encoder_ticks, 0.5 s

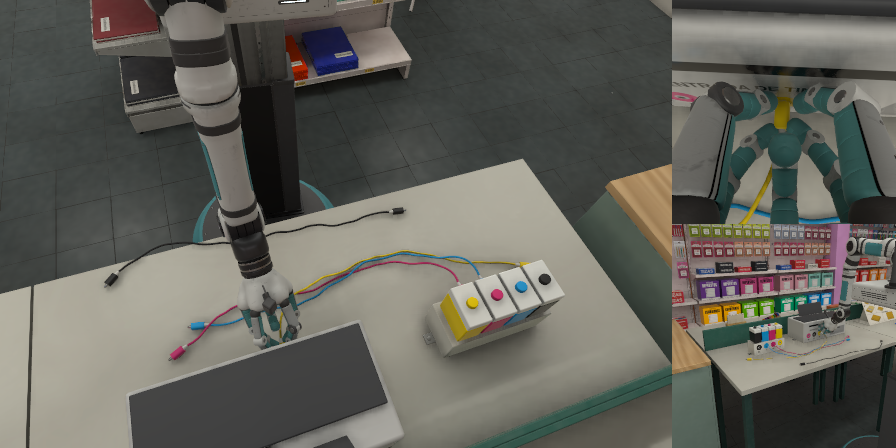R joints 2 75 99 -15 -40 147, 667 17 70, 71 14 -69, -44 -68 -59, 22, tips 0 -23 147, 23 -6 145, 3 12 148, 13 -17 93, -18 4 147. Torso joints 940. Camera 920 45 897, -51 13 -85, 19 98 4
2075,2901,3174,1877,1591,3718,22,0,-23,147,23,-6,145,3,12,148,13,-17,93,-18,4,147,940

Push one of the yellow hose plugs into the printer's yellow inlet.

2072,2907,3145,1877,1598,3720,0,0,-10,145,8,-4,144,-4,0,141,13,-17,93,1,0,139,940
